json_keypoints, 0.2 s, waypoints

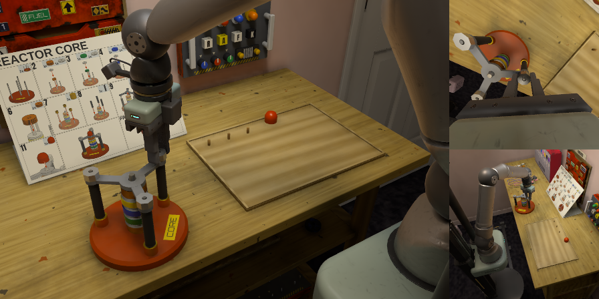R 409 355 1012, 0 0 -100, 58 -81 0, 25. Base. Camera -211 582 1479, 70 -42 -58, -51 -86 1
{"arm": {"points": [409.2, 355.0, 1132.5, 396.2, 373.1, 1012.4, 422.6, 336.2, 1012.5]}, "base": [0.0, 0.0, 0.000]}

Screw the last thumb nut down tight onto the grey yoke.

{"arm": {"points": [409.4, 355.0, 1132.5, 407.7, 364.7, 1012.5, 411.2, 344.6, 1012.5]}, "base": [0.0, -0.2, 0.000]}
